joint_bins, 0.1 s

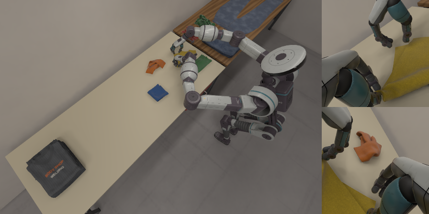R joints 121 16 -85 53 99 -56 -24, 989 29 855, 0 1 -100, 56 83 1, 36, tips 21 30 153, 30 86 155, 6 86 154. L joints 126 44 -94 100 55 -66 64, 864 157 854, 3 1 -100, -100 0 -3, 1, tips 22 -50 151, 29 -71 154, 6 -70 153. Torso joints 297. Base. Camera 270 1105 2178, 27 -33 -90, -74 -68 2

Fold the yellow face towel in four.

126 124 129 122 129 125 121 61 129 132 127 128 126 127 128 127 127 128 128 128 128 128 128 128 0 128 128 128 128 128 128 128 128 128 128 128 128 128
